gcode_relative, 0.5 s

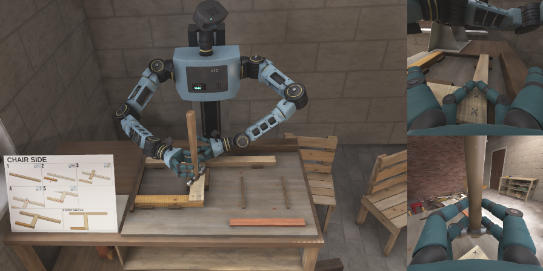R 672 -39 202, 60 80 0, 80 -60 0, 16, tips 19 -16 130, 19 16 131, -19 17 130, -19 -17 130. L 457 -65 91, 16 -98 -15, -99 -16 0, 112, tips 19 91 116, 19 -91 117, -19 -6 131, -19 10 131. Base. Camera 1608 74 1083, -79 -6 -61, -3 100 -6

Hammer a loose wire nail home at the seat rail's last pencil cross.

T1 G91 G1 X0.0 Y0.0 Z0.0 A0.0 B0.0 C0.0 S1.4
T2 G91 G1 X-0.5 Y2.2 Z-1.3 A1.2 B-0.3 C0.0 S111.7
